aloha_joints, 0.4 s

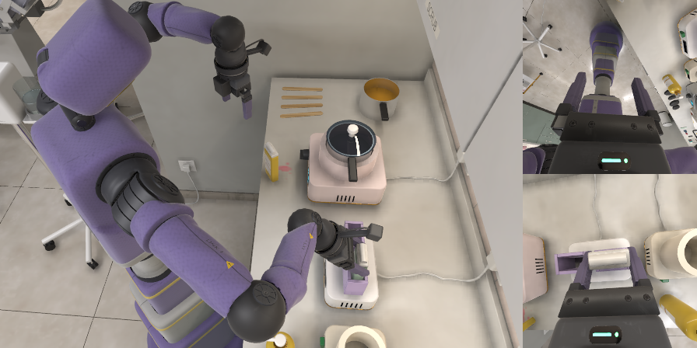R joints 35 88 -60 118 26 -66 -83, 332 -405 187, 50 -50 -71, -70 -71 1, 50. L joints 109 16 -86 92 107 -98 78, 328 -7 354, 0 0 -100, 0 -100 0, 68. Torso joints 521. Camera -29 -554 946, 37 48 -80, 76 -64 -4
[1.896, 0.280, -1.496, 1.610, 1.864, -1.712, 1.361, 1.00, 0.616, 1.536, -1.050, 2.059, 0.455, -1.146, -1.444, 0.73, 0.521]

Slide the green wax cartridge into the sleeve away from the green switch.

[1.896, 0.279, -1.496, 1.608, 1.864, -1.713, 1.361, 1.00, 0.589, 1.502, -1.070, 2.026, 0.407, -1.128, -1.413, 0.91, 0.521]
